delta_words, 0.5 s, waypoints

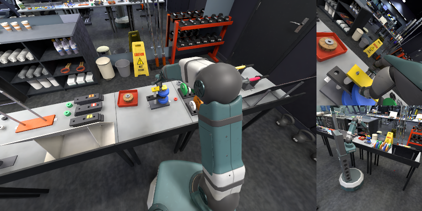R 7 575 603, 1 100 1, -29 0 96, 36, tips 16 20 125, 21 71 125, 4 71 125. Base. Head 11 53. Camera 1543, 0 79 61, 100 0 0

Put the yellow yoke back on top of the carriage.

R down 1 tipaway 0 open 19t500492500i500511500m500511500 B500500500
